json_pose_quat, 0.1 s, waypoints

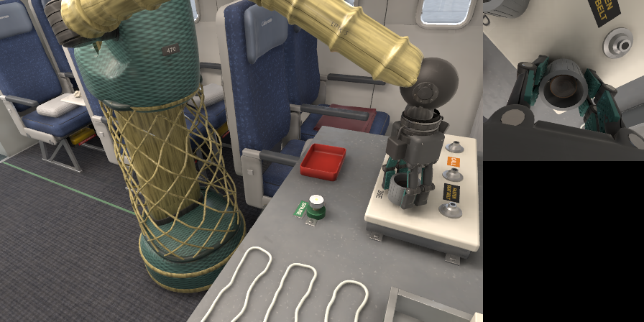R 959 97 90, 1 0 -100, 89 -45 1, 55. Camera 1183 -465 553, -68 48 -56, 62 78 -10
{"arm": {"position": [0.959, 0.097, 0.090], "rotation": [0.002, 0.852, 0.524, 0.004], "gripper": 0.055}}

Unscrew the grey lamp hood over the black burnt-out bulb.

{"arm": {"position": [0.957, 0.097, 0.089], "rotation": [0.004, 0.763, 0.646, 0.003], "gripper": 0.043}}
